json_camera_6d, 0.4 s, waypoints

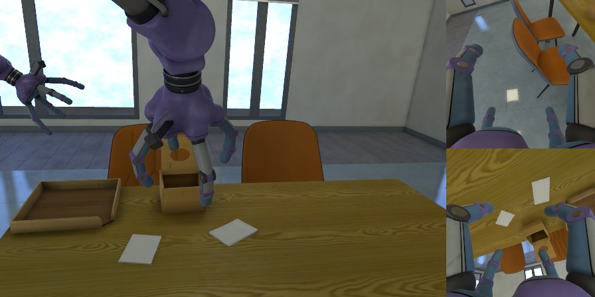R -69 36 661, -3 77 64, -44 -58 68, 145, tips 0 -86 179, 78 0 179, 0 78 179, -78 0 179. L -616 -157 1318, 77 53 37, 50 -14 -85, 195, tips 0 110 179, 110 0 179, 0 -110 179, -110 0 179. Camera 469, 5 -94 -33
{"right": {"position": [-0.069, 0.036, 0.661], "rotation": [-0.898, 0.262, -0.355, -0.440, -0.581, 0.684], "gripper": 0.145, "thumb": [0.000, -0.086, 0.179], "index": [0.078, 0.000, 0.179], "middle": [0.000, 0.078, 0.179], "ring": [-0.078, 0.000, 0.179]}, "left": {"position": [-0.616, -0.157, 1.318], "rotation": [0.400, -0.838, 0.371, 0.503, -0.138, -0.853], "gripper": 0.195, "thumb": [0.000, 0.110, 0.179], "index": [0.110, 0.000, 0.179], "middle": [0.000, -0.110, 0.179], "ring": [-0.110, 0.000, 0.179]}}

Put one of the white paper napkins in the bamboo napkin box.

{"right": {"position": [-0.072, 0.087, 0.693], "rotation": [-0.831, 0.475, -0.290, -0.552, -0.641, 0.533], "gripper": 0.113, "thumb": [0.000, -0.072, 0.179], "index": [0.059, 0.000, 0.179], "middle": [0.000, 0.059, 0.179], "ring": [-0.059, 0.000, 0.179]}, "left": {"position": [-0.616, -0.157, 1.319], "rotation": [0.400, -0.838, 0.371, 0.503, -0.138, -0.853], "gripper": 0.195, "thumb": [0.000, 0.110, 0.179], "index": [0.110, 0.000, 0.179], "middle": [0.000, -0.110, 0.179], "ring": [-0.110, 0.000, 0.179]}}
